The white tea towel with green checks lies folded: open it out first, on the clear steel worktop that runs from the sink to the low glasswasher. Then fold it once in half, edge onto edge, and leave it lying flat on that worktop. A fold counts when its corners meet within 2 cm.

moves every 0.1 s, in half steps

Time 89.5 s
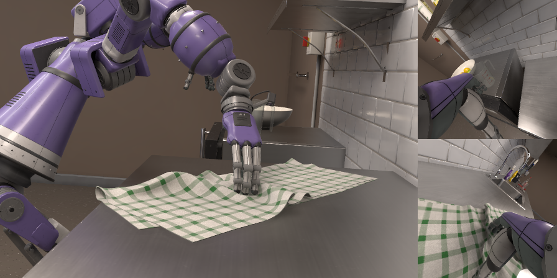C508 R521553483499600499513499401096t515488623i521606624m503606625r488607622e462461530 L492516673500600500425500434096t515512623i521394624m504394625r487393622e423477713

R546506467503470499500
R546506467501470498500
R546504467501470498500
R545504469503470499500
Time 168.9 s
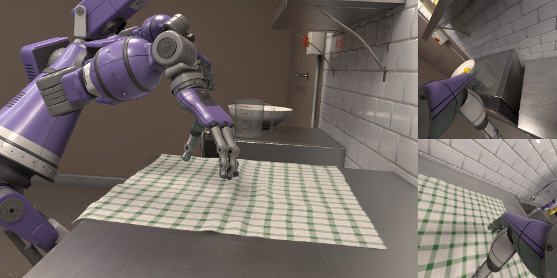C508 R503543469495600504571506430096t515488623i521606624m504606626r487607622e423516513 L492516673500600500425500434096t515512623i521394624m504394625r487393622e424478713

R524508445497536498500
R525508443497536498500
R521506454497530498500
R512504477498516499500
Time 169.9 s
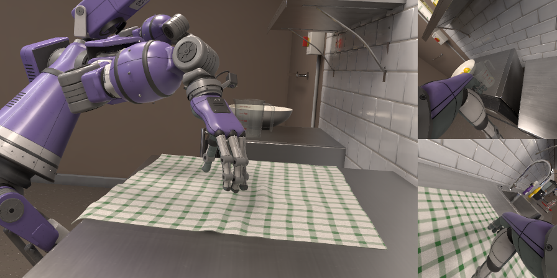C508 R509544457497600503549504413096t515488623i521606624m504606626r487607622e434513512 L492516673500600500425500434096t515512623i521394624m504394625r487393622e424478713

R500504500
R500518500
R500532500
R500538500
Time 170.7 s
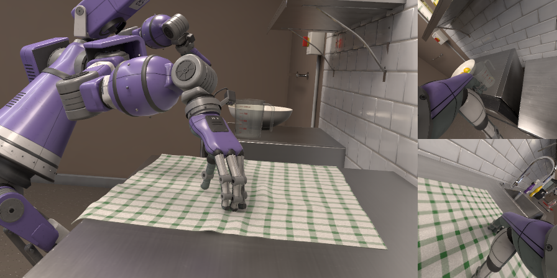C508 R509553457498600502549503413096t515488623i521606624m504607625r487607622e433517513 L492516674500600500425500434096t515512623i521394624m504394625r487393622e424478713

hold
hold
R499504497
R502504485
R504506467503502499500
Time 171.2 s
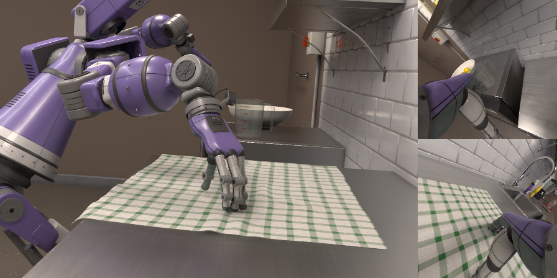C508 R509553455498600502549503413096t515488623i521606624m504606625r487607622e433517513 L492516674500600500425500434096t515512623i521394624m504394625r487393622e424478713

R505506456
R506506455504502500500
R506506455503504502500
R505506454
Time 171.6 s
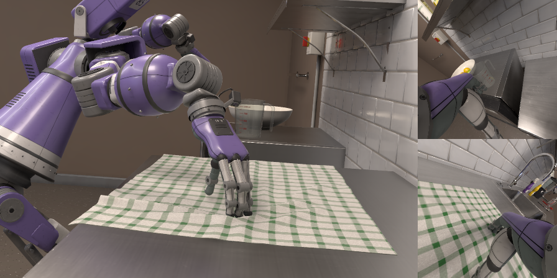C508 R511553446498600503548503412096t515488623i521606624m504605625r487607622e441515512 L492516674500600500425500434096t515512623i521394624m504394625r487393622e424478713

R502508466
Rm500502500
Rm500503500
hold
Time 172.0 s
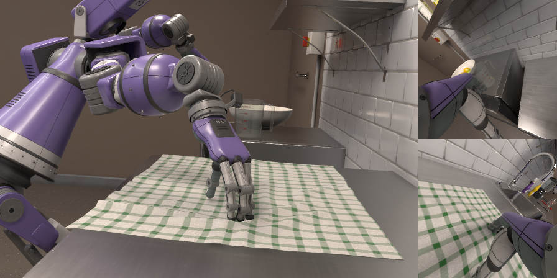C508 R511553443498600502548503412096t515488623i521606624m505606625r487607622e445514513 L492516674500600500425500434096t515512623i521394624m504394625r487393622e424478713

R498506499504502500500m499503501
hold
hold
hold
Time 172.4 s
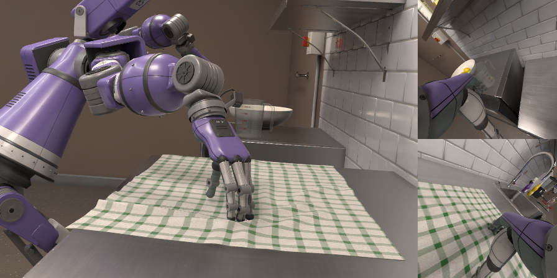C508 R511553443499600503547503412096t515488623i521606624m504607625r487607622e445514513 L492516674500600500425500434096t515512623i521394624m504394625r487393622e424478713

hold
hold
Rm499500500
hold
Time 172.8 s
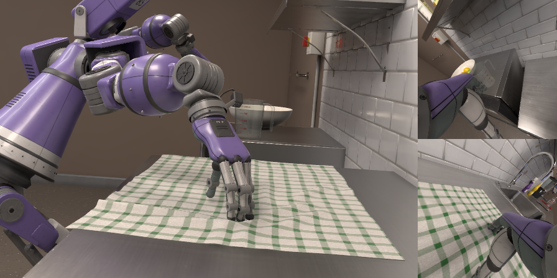C508 R511553443499600503547503412096t515488623i521606624m504607625r487607622e445514513 L492516674500600500425500434096t515512623i521394624m504394625r487393622e424478713

hold
hold
hold
Rm500499501
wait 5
Rm499498501
hold
hold
hold
hold
Rm500498500
hold
hold
hold
hold
R500506500m499497501
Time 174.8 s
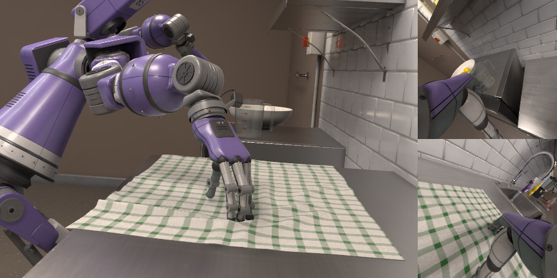C508 R511553443499600503547503412096t515488623i521606624m504607625r487607622e445514513 L492516673500600500425500434096t515512623i521394624m504394625r487393622e424478713

hold
Rm499497502
hold
hold
hold
Rm500497501
hold
hold
Rm501498501
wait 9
Rm500498500
hold
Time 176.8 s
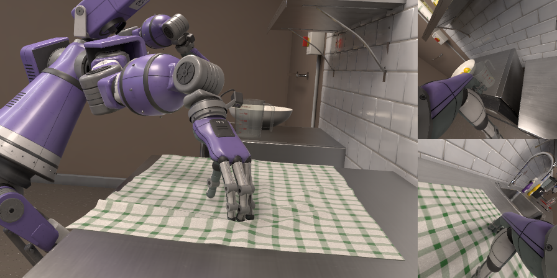C508 R511553443499600503547503412096t515488623i521606624m504606625r487607622e445514513 L492516674500600500425500434096t515512623i521394624m504394625r487393622e424478713

R508506495503498502500
R515506490
R522506487504498500500
R522506487504496500500
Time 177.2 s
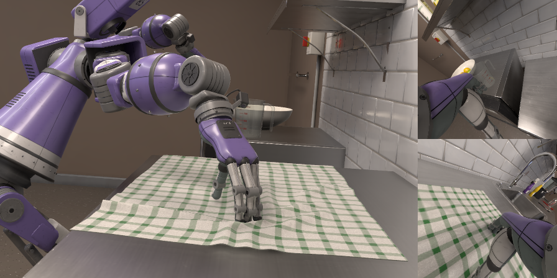C508 R514553441499600503548503412096t515488623i521606624m504603625r487607622e451512514 L492516674500600500425500434096t515512623i521394624m504394625r487393622e424478713

R522506487m501502501
R522506487502498501500
R516506493502498501500m501503501
Rm501503501
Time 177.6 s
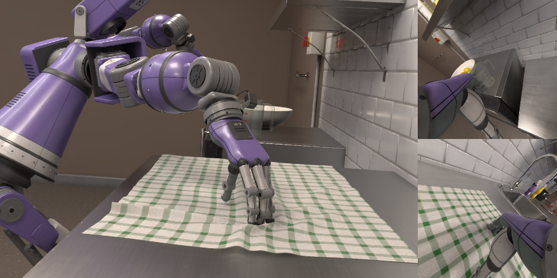C508 R518552438499600503550503413096t515488623i521606624m504605626r487607622e460509516 L492516674500600500425500434096t515512623i521394624m504394625r487393622e424478713

Rm501503500
Rm501503500
hold
Rm500502500
hold
hold
hold
hold
hold
hold
hold
hold
hold
hold
hold
hold
Rm499500500
hold
hold
hold
hold
Rm500500501
hold
hold
hold
hold
hold
hold
Rm500499500
hold
hold
hold
hold
Rm500499501
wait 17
Rm501498501
hold
hold
hold
hold
hold
Rm500498501
hold
hold
hold
hold
hold
hold
hold
hold
hold
Rm500499500
hold
hold
hold
Rm499498501
R497504501t500506502i500499501m500496501r500498500
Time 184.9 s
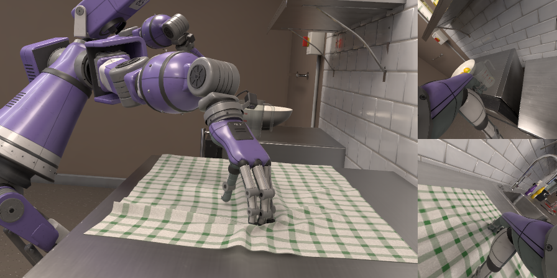C508 R518553438499600503550503413096t515488623i521606624m504607625r487607622e460509516 L492516673500600500425500434096t515512623i521394624m504394625r487393622e424478713

R496484502t500513501i500493501m500492500r500493500
R491460504t500517501i500488501m500487500r500489500
R479452499501506498500i500486500m500488500r500489499
R464456490500512496500t500511500i500488500m500488500r500489500
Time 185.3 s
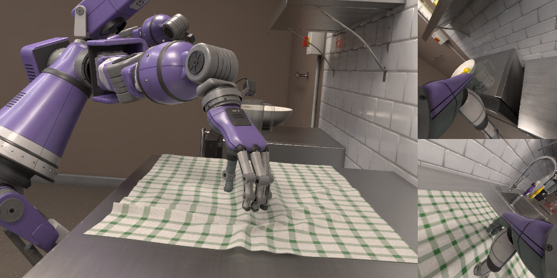C508 R516546438499600503548504413075t515504624i521593625m504594625r488596622e457506515 L492516673500600500425500434096t515512623i521394624m504394625r487393622e424478713

R448470478499522495500t500512500i500488500m500488500r500489500
R434486467499528495500t500512500i500487500m500488500r500488500
R427496462498530492500t500511500i500488500m500488500r500489500
R425496461498532492500t500504500i500494500r500492500
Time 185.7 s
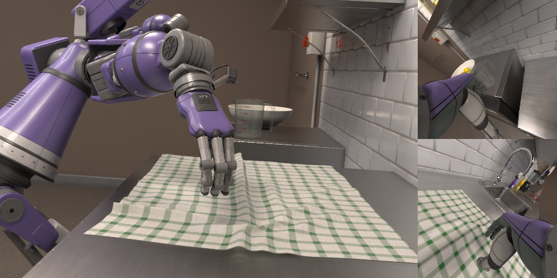C508 R503542432505600502531500405046t515517624i521577625m504580625r488582622e447506513 L492516673500600500425500434096t515512623i521394624m504394625r487393622e424478713

R428496461498532492500t500505500i500497500m500498500r500492500
R426498460498532492500t500498500m500499500r500499500
R426500460496532491500t500502500i500497500m500496500r500495500
R429502459496532491500t501510498i500493499m500495499
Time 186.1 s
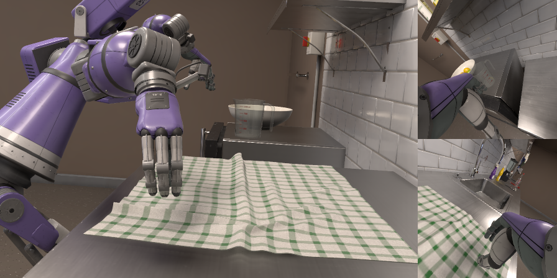C508 R487541423511599498507497400041t515519624i521574625m504575625r488576622e440506512 L492516673500600500425500434096t515512623i521394624m504394625r487393622e424478713

R429504459498532492500t499500500i500499500m500499500r500499500
R429506459497532493500t500503500i500498500m500499500r500499500
R444506466496526495500t499497501i500502501
R456504473498520496500
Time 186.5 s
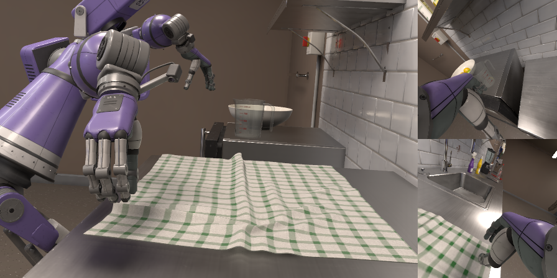C508 R473542415516598493484496401034t515523624i521571625m504573625r488573622e440505512 L492516673500600500425500434096t515512623i521394624m504394625r487393622e424478713

R463502475499518495500i500501500
R468504480498516496500t500499500e564466511
R480506490498510499500e552474511
R492506498
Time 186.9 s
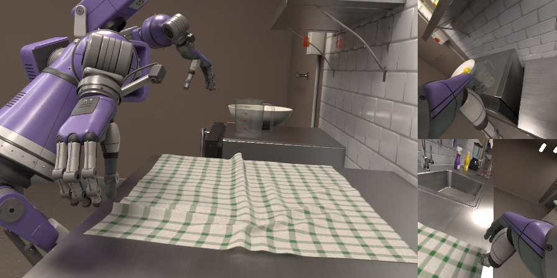C508 R466543411518598491474496404035t515522624i521572625m504572625r488573622e450499513 L492516673500600500425500434096t515512623i521394624m504394625r487393622e424478713

hold
hold
hold
hold
R500508500
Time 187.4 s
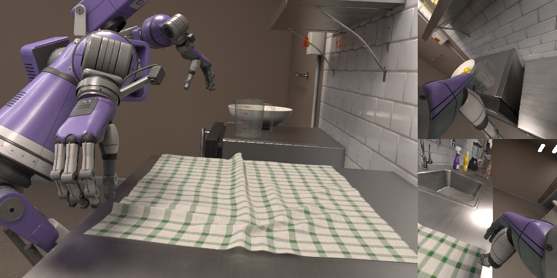C508 R466543411518598490473495404036t515522624i521572625m504572625r488573622e450500513 L492516673500600500425500434096t515512623i521394624m504394625r487393622e424478713

R499526502
R499542502
R500548500
R498538499
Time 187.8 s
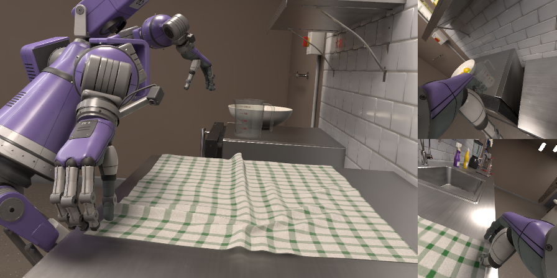C508 R465552411518598490473495404036t515522624i521572625m504572625r488573622e452502514 L492516673500600500425500434096t515512623i521394624m504394625r487393622e424478713

R498520499
R502510501
R500508500
R501506498
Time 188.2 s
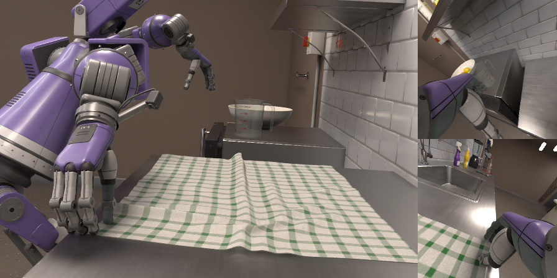C508 R465553411518598490473495404035t516522624i521572625m504572625r488573622e452503513 L492516674500600500425500434096t515512623i521394624m504394625r487393622e424477713

R501506498
hold
Rt499499501
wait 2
Rt498498500
R501506498
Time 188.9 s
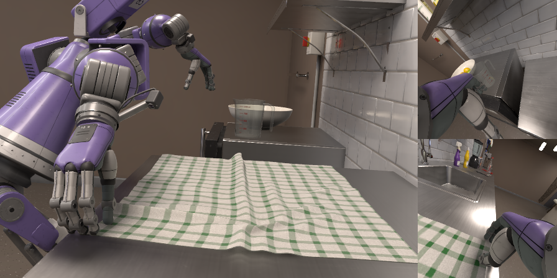C508 R465553411518598490473495404034t515523624i521572625m504572625r488573622e452503513 L492516674500600500425500434096t515512623i521394624m504394625r487393622e424478713

R499506497498502499500t498497500
hold
R500504500500500500500
hold
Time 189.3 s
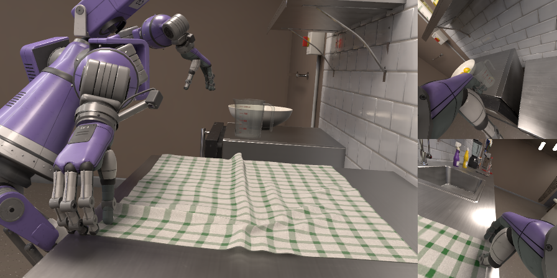C508 R465553411519598490473495404035t515522624i521572625m504572625r488573622e453503514 L492516673500600500425500434096t515512623i521394624m504394625r487393622e424478713

hold
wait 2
R499506497
hold
Rt499497500
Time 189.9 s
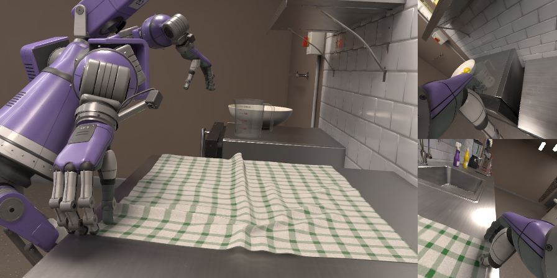C508 R465553411519598490473495404035t515522624i521572625m504572625r488573622e451503513 L492516674500600500425500434096t515512623i521394624m504394625r487393622e424478713

R500504500
hold
R501504498500500500500t498498501
hold
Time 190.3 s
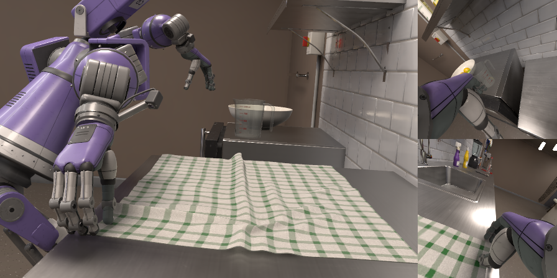C508 R465553411519598490473495404036t515521624i521572625m504572625r488573622e452503513 L492516673500600500425500434096t515512623i521394624m504394625r487393622e424478713

hold
hold
hold
R500506500503500499500
R499508502
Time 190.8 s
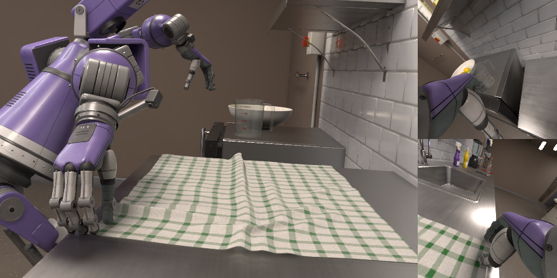C508 R465553411519598491473496404035t515522625i521572625m504572625r488573622e450504513 L492516673500600500425500434096t515512623i521394624m504394625r487393622e424478713

hold
hold
Rt499501500i500498500m500498500r500497500
R500506500t500505500i500495500m500495500r500495500
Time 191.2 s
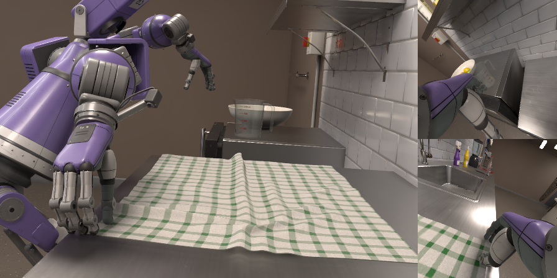C508 R465553411519598491473497404035t515522625i521572625m504572625r488573622e449504513 L492516674500600500425500434096t515512623i521394624m504394625r487393622e424478713

R500506500500498500500t500507500i500493500m500493500r500493500
Ri500492500m500490500r500492500
Rt499506500m500495500r500495500
Rt499505500i500495500m500495500r500495500
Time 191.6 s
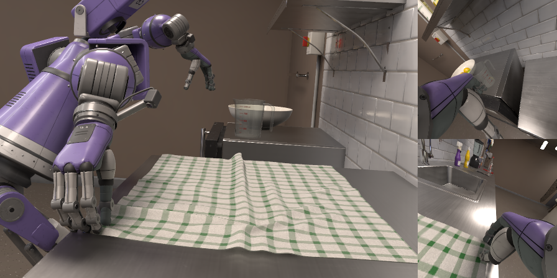C508 R465553411519598491474496403019t516529625i521563625m504563625r488565622e450504513 L492516673500600500425500434096t515512623i521394624m504394625r487393622e424478713

Rt500505499m500499500r500493500
Rt501517494i500490497m500495498r500491500
Rt503527489i499484494m500491497r500492500
Rt503528487i499483493m500490497
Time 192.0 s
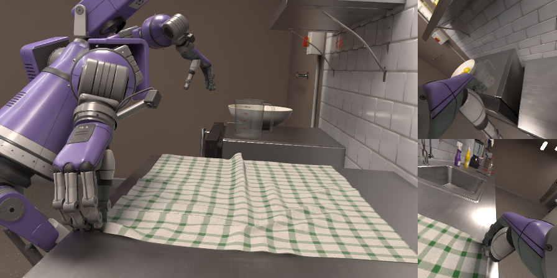C508 R465553411519598491474496403001t516541622i521556624m504558624r488558622e450504513 L492516673500600500425500434096t515512623i521394624m504394625r487393622e424478713

hold
Rt503524489i499485494m500494498r500497500
Rt503524488i499484493
Rt503525488i500482493m501494498r500496500
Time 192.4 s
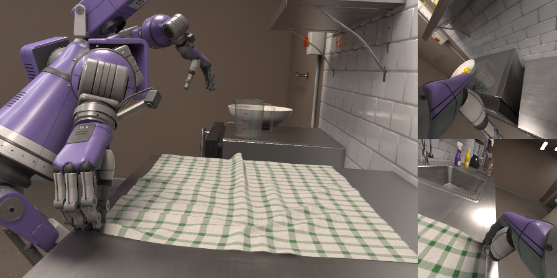C508 R465553411519598491474496403000t515542622i519557624m504555624r488555622e450504513 L492516673500600500425500434096t515512623i521394624m504394625r487393622e424478713

Rm501493497
hold
Rt503525487i497481492m500492497r500497500
hold
